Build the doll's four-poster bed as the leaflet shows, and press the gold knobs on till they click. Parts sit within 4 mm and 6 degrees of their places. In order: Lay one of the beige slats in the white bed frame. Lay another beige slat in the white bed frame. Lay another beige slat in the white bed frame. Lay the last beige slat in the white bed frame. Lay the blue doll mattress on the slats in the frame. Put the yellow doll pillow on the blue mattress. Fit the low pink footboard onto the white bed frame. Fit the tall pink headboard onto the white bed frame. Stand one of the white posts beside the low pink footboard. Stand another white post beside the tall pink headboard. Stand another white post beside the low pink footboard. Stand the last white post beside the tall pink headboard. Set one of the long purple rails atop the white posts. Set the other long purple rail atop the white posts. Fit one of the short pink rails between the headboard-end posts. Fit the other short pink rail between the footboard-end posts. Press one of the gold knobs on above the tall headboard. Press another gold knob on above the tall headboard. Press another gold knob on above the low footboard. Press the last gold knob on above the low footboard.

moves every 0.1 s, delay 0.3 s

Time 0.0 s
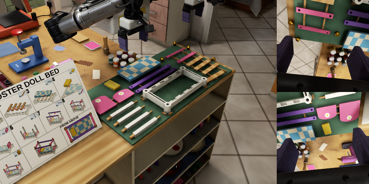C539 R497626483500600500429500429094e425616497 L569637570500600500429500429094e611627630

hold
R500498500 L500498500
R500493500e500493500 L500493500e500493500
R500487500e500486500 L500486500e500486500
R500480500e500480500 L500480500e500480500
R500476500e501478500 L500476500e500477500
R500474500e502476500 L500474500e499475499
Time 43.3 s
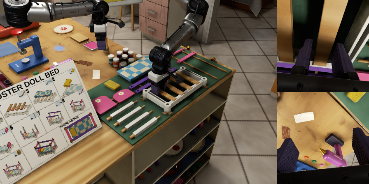C539 R458657540500600500511500401094e384603505 L525692494500600500429500429036e570624558

R505505495499495500466 L501487502
R512511490499489500500 L501475505500502500500
R519516484500485500500 L502476513500509500500
R522518481500483500500 L502487522500515500524
R522519480500481500500 L502494530500518500500e521492512
R522520481500480500500 L502497532501519500500e521491513
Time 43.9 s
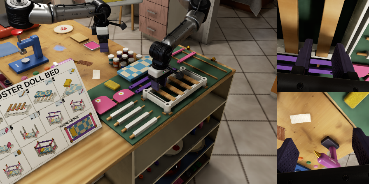C539 R461660538500600500521500402089e386604505 L526686495500600500428500431036e572621559

R523519479500481500500 L502497532501519500500
R523519479500481499500e520505497 L502497532500519500500
R522519480500481499500e520503497 L502497533500519500500
R521520482499482500500 L502497533501519500500
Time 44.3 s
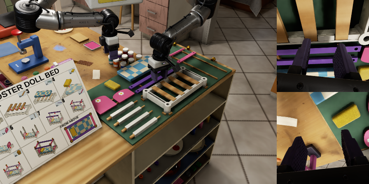C539 R470668529499600500547501411060e394607503 L526683507500600500412500452046e581618563

R515520487499488500500 L502497533501519500500
R508520493500493500500 L502497533500518500500
R502513498 L502498533500518500500
R500505500 L502498533501519500500
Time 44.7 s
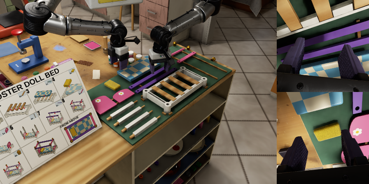C539 R480677521500600500568500427060e402609501 L527682521500600500402500478060e588616570

L502497532501519500500
L502496532500519500500
L502497533500519500500
L502497533501518500500e511494513
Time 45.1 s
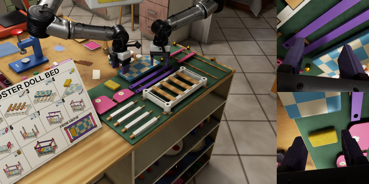C539 R481681520500600500571500429060e405612502 L528680535500600500400500506060e595615576

L502497532501518500500e510493512
L502497532500519500500e510494513
L502497533500519500500
L502497533501519500500
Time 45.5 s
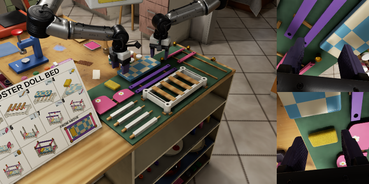C539 R481681520500600500571500429060e404612502 L529679549500600500405500532060e600613582

L502498532501519500500
L501500529500518500500
L501507519500513500500
L501512509501508500500
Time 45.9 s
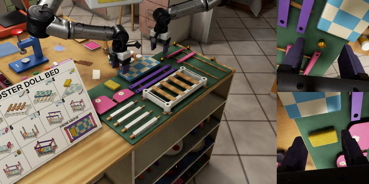C539 R481681520500600500571500429060e404612502 L530678562500600500418500557060e604611588

L500510502501504500500
hold
hold
hold
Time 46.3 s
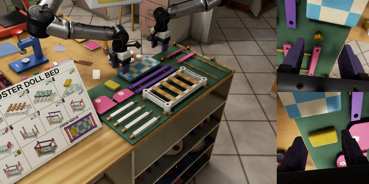C539 R481681520500600500571500429060e404612502 L530681569500600500429500570060e606612591

R501509500 L501509500
R501518500 L501519500
R501526501 L501526501
R500527501 L500526501e496513499
R500524500 L500523500e496512499
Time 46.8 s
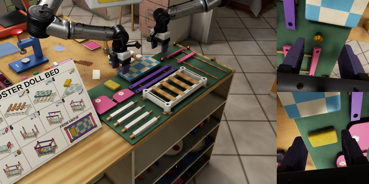C539 R481682520500600500571500429060e405613502 L530682569500600500429500571060e605614591

R500518500 L500518500e497509499
R501511500 L499512499
R501506501 L499506499
R502503502 L498502497
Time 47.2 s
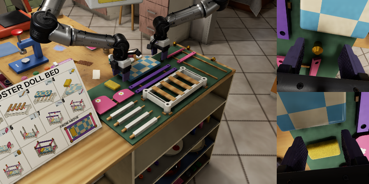C539 R481693520499600500570501429060e406619503 L530693569500600500429500571060e604619591

R504501504 L496501496
R504500504 L495500496
R504499503 L496500497
R503500502500500499500
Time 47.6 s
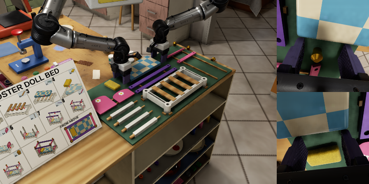C539 R481696521500600500571500429060e407621503 L530696569500600500429500571060e603621591

R503500503 L498499497
hold
L498499497499500501500
R503498503 L498498497
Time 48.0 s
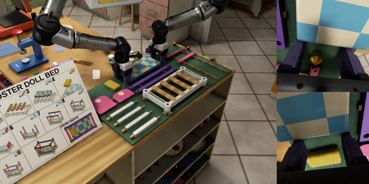C539 R482696521500600500571500429060e408622503 L529696568501600501429500571060e602622589

R505488501 L499488496
R508478497 L503478492
R519478486 L514478481
R529485476e522490497 L525485470
R536489471e528492498 L531488465
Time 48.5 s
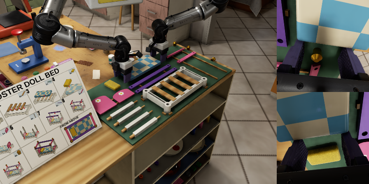C539 R483693521499600499571500429060e408621503 L529694568501600501429500571060e602621589

R537490470e530493499 L532489464
R536490470 L531490464
R535490470 L530490464
R536490470 L531490464
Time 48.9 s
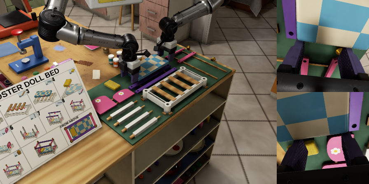C539 R493688510499600500571500429060e415616502 L540687557500600501429500571060e606613592

R536490469 L531490464
R536491469 L531490464e500489497
R536491470 L531490465
R536490470 L531490465
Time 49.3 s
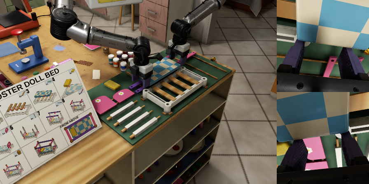C539 R507684496499600500571500429060e427615502 L554684543500600501429499571060e608608595

R534492472 L529491466
R525501480 L521500475
R515510491 L511509485
R507510499 L502510494
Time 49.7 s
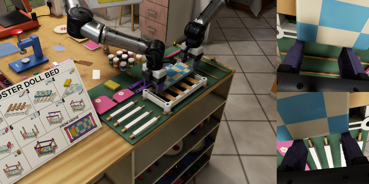C539 R520680483500600500571500429060e443615506 L567680529500600501429499571060e608604593

hold
hold
hold
L498499498
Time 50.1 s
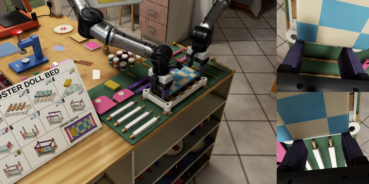C539 R525683478500600500570500429060e453617510 L572683525500600501429499571060e607606591

R503501503
R503506503 L498504498
R503512503e505504503 L499510498500500500500
R503513504 L498512498
